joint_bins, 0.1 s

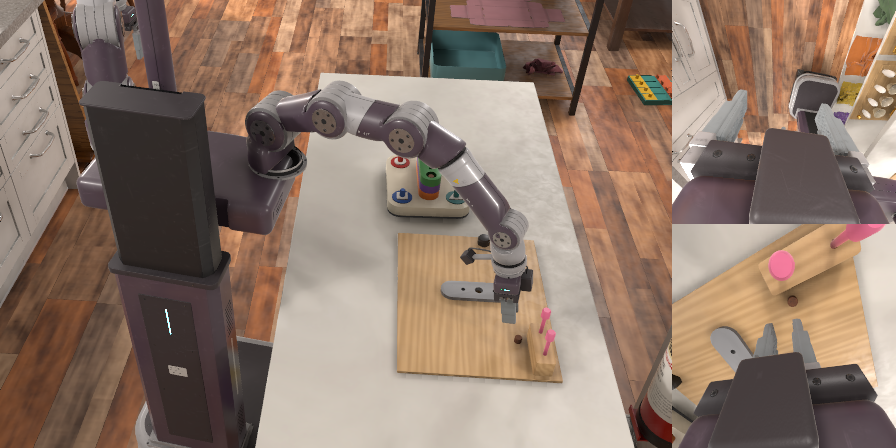R joints 105 64 12 57 3 36 -11, -84 -736 72, -2 -18 -98, -99 11 0, 24. L joints 24 15 22 87 0 56 -24, 435 353 288, 0 0 -100, 0 -100 0, 94. Torso joints 734. Base. Camera -1220 -594 1219, 75 16 -64, 22 -98 1

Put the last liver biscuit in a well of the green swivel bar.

128 128 128 128 128 128 128 65 128 128 128 128 128 128 128 255 128 128 128 128
